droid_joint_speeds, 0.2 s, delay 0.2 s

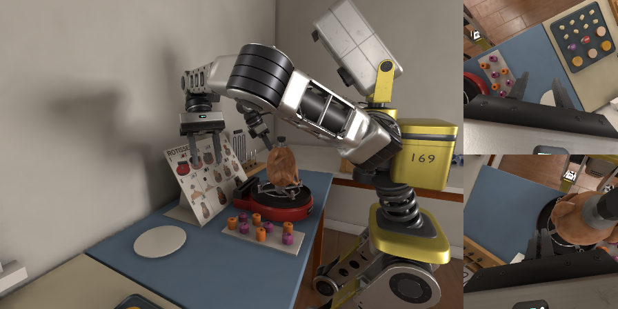R joints 119 11 -118 79 -47 104 21, 396 -95 230, -40 -30 -87, -59 80 0, 5. L joints 132 49 -123 90 -66 115 -5, 394 344 289, -32 25 -91, 62 78 0, 48. Torso joints 380. Base. Camera 63 768 435, 51 -83 -24, -86 -51 -3

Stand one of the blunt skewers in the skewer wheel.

[-0.05, -0.01, -0.03, 0.06, -0.08, -0.10, 0.01, 1.00, 0.00, 0.00, 0.00, 0.00, 0.00, 0.00, 0.00, 0.56, 0.000, 0.000, 0.000, 0.00]
